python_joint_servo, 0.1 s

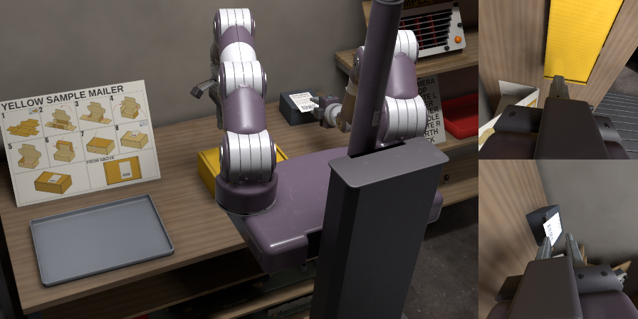R joints 20 47 69 46 -18 -54 -83, 611 -325 979, 94 -7 -33, 32 -4 94, 30. L joints -18 53 6 77 0 44 -72, 530 39 1046, -1 0 -100, -100 0 1, 0. Torso joints 870. Base. Camera -860 650 2050, 72 -35 -60, -41 -91 3
right.servo_j([0.342, 0.820, 1.207, 0.802, -0.317, -0.940, -1.453])
right.gripper.move(0.030)
left.servo_j([-0.309, 0.920, 0.109, 1.345, 0.000, 0.774, -1.260])
left.gripper.move(0.000)
torso.move(0.870)
base.move(0.000, 0.000, 0.000)

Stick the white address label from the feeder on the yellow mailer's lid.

right.servo_j([0.355, 1.020, 1.147, 0.662, -0.319, -1.039, -1.458])
left.servo_j([-0.309, 0.921, 0.109, 1.343, 0.000, 0.775, -1.260])
